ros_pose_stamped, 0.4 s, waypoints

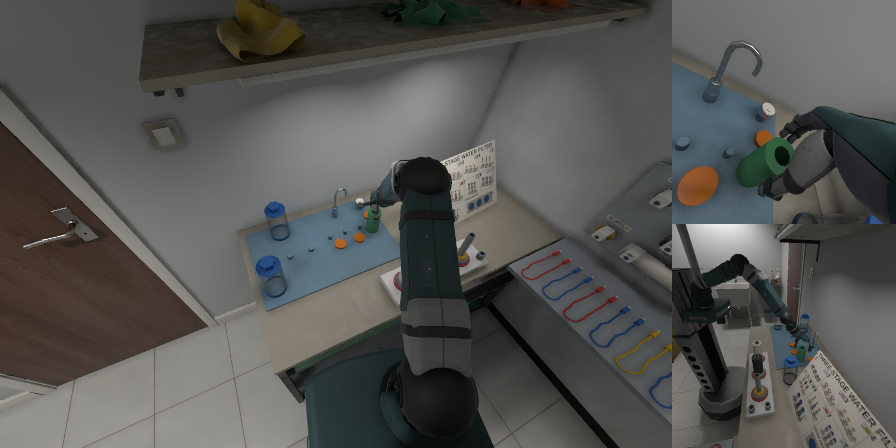R 721 -126 113, 0 0 -100, 98 -21 0, 71, tips 15 4 125, 24 90 125, 6 90 125. Base. Head -10 49. Camera 17 159 893, 65 -11 -75, -17 -98 0
pose: {position: {x: 0.7209, y: -0.1262, z: 0.1127}, orientation: {x: 0.778, y: 0.629, z: 0.000, w: 0.000}}
gripper: {position: 0.0709}
thumb: {thumb_x: 0.0146, thumb_y: 0.0038, thumb_z: 0.1248}
index: {index_x: 0.0241, index_y: 0.0896, index_z: 0.1253}
middle: {middle_x: 0.0060, middle_y: 0.0898, middle_z: 0.1254}
base: {forward: 0.0000, left: 0.0000, turn_left: 0.000}
head: {pan: -0.175, tilt: 0.854}

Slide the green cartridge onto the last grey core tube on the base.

pose: {position: {x: 0.7209, y: -0.1262, z: 0.1067}, orientation: {x: 0.778, y: 0.629, z: 0.000, w: 0.001}}
gripper: {position: 0.0708}
thumb: {thumb_x: 0.0147, thumb_y: 0.0031, thumb_z: 0.1243}
index: {index_x: 0.0240, index_y: 0.0906, index_z: 0.1248}
middle: {middle_x: 0.0060, middle_y: 0.0902, middle_z: 0.1254}
base: {forward: -0.0001, left: 0.0000, turn_left: 0.000}
